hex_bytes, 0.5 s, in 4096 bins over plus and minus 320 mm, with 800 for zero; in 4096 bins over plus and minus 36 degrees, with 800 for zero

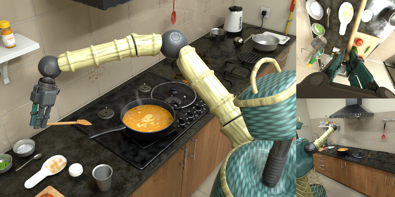R -441 764 909, -29 90 -33, 77 1 -64, 15. Base. Camera 1098, -1 58 81, 100 1 0

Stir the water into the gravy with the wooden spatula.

A608F956A7FC4CE803FF6800800800
